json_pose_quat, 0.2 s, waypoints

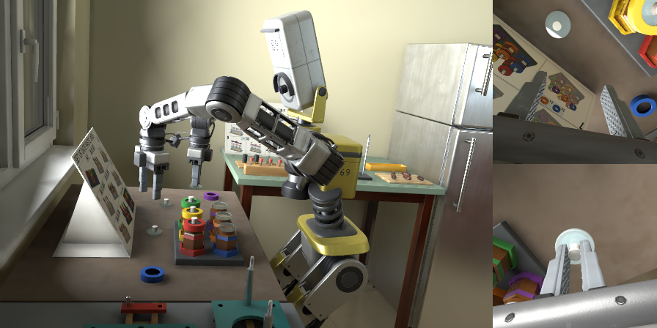R 329 -179 121, 0 -1 -100, -28 -96 1, 14. L 471 51 152, -1 0 -100, -51 86 0, 65. Base. Camera 438 1290 544, -18 -96 -23, -98 16 10
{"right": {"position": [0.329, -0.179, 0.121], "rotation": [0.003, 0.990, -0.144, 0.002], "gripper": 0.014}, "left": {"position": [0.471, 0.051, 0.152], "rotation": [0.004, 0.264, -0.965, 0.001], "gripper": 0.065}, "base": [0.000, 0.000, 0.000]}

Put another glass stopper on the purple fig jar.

{"right": {"position": [0.306, -0.127, 0.139], "rotation": [0.000, 0.990, -0.144, 0.001], "gripper": 0.007}, "left": {"position": [0.470, 0.050, 0.152], "rotation": [0.003, 0.263, -0.965, 0.000]}}
